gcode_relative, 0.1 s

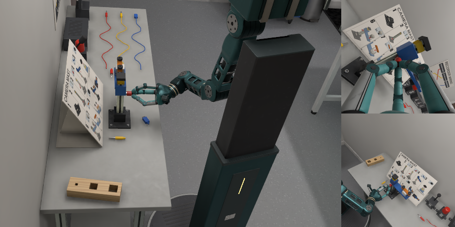R 362 267 157, 25 97 0, 84 -22 50, 6, tips 0 -11 152, 10 6 152, -10 6 153. Base. Camera -960 755 1360, 66 -34 -68, -35 -93 12

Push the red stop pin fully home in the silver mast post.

G91 G1 X-3.0 Y-10.9 Z1.6 A0.0 B0.0 C0.0 S33.7
M100 (thumb) 0.0 -5.1 -0.7
M100 (index) 5.9 2.9 -0.3
M100 (middle) -5.3 2.2 -1.0
